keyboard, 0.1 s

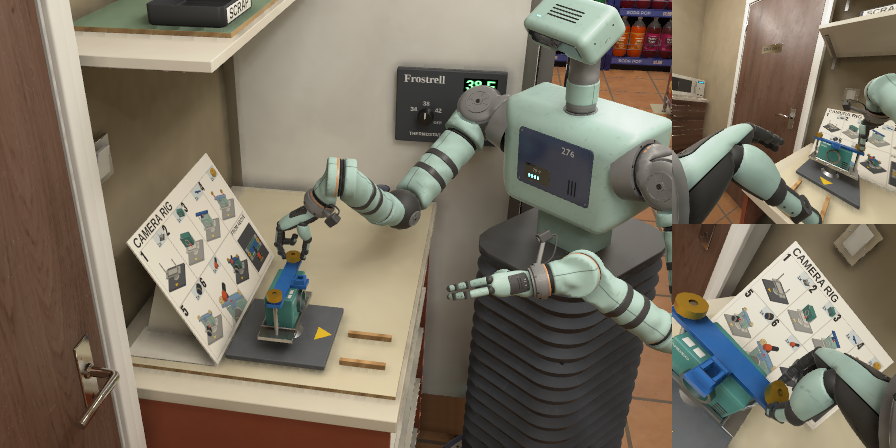R -94 790 1327, 0 100 1, -98 0 19, 14, tips 10 21 105, 14 58 105, 6 37 60. L 236 769 1174, -73 45 52, 65 25 71, 81, tips 13 10 103, 18 -89 104, 3 -89 105. Base. Camera 952, 0 48 88, 100 1 0

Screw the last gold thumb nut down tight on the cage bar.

R> x14 thumb -1 -10 2 index -2 10 2
